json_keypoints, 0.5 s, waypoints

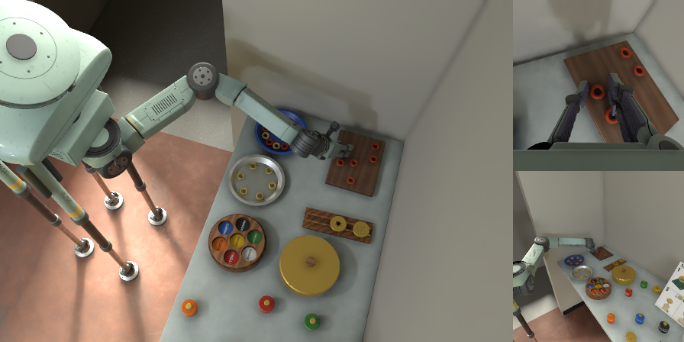R 852 412 44, 43 55 -71, 89 -40 23, 33. Base. Camera 883 -435 1473, -17 41 -90, 92 39 1
{"arm": {"points": [800.5, 345.2, 129.4, 828.9, 422.2, 37.9, 876.0, 401.0, 50.1]}, "base": [0.0, 0.0, 0.000]}

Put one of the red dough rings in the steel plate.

{"arm": {"points": [799.9, 345.1, 125.0, 832.1, 420.5, 34.5, 872.0, 402.5, 45.0]}}
